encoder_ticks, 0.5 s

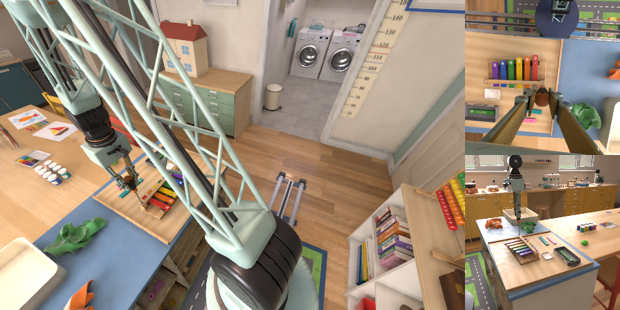R joints 10 34 124 0 22 -6, 638 -113 1004, 0 0 -100, 7 100 0, 31. Torso joints 214. Camera 16 137 1648, 32 -65 -69, -90 -44 0
2167,2429,3460,2042,2300,1980,31,214

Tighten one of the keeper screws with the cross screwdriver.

2164,2433,3458,2047,2300,2497,0,214
